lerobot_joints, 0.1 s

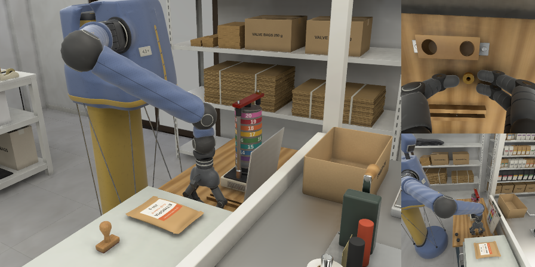R joints 101 51 -132 104 -57 -1 -38, 694 -412 768, -1 -1 -100, -100 3 1, 34, tips 0 -29 159, 15 27 160, -15 28 160. Torso joints 719. Base. Camera 1410 -1474 1556, -53 77 -36, 83 55 -4
{"j1.pos": 100.7, "j2.pos": 51.3, "j3.pos": -131.9, "j4.pos": 104.1, "j5.pos": -56.5, "j6.pos": -1.5, "j7.pos": -38.5, "grip.pos": 22, "thumb_x.pos": 0.0, "thumb_y.pos": -28.9, "thumb_z.pos": 158.8, "index_x.pos": 15.2, "index_y.pos": 27.1, "index_z.pos": 159.8, "middle_x.pos": -15.2, "middle_y.pos": 27.6, "middle_z.pos": 160.3, "t1.pos": 719.2, "forward.pos": 0.0, "left.pos": 0.0, "turn_left.pos": 0.0}

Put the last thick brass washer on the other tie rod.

{"j1.pos": 100.3, "j2.pos": 51.5, "j3.pos": -131.3, "j4.pos": 104.1, "j5.pos": -56.8, "j6.pos": -1.8, "j7.pos": -38.5, "grip.pos": 22, "thumb_x.pos": 0.0, "thumb_y.pos": -29.4, "thumb_z.pos": 158.8, "index_x.pos": 15.2, "index_y.pos": 27.2, "index_z.pos": 159.7, "middle_x.pos": -15.2, "middle_y.pos": 27.1, "middle_z.pos": 160.2, "t1.pos": 720.5, "forward.pos": 0.0, "left.pos": 0.0, "turn_left.pos": 0.0}
